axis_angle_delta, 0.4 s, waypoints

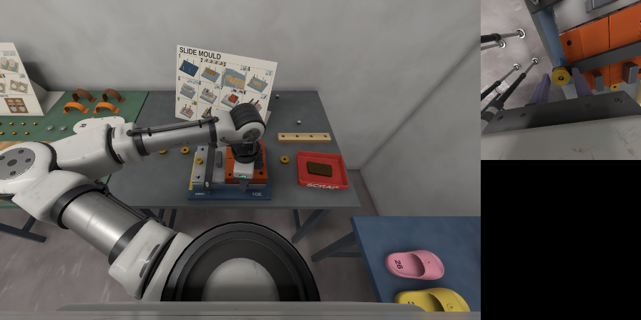R 535 -12 107, 0 0 -100, 99 -11 0, 43. Base. Head 0 54. Camera 243 0 609, 58 0 -81, 0 -100 0

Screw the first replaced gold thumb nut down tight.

position: 0.0 0.0 0.0; rotation: 0.00 -0.01 1.00 53.7
base: 0.0 0.0 0.0
head: -0.1 0.0
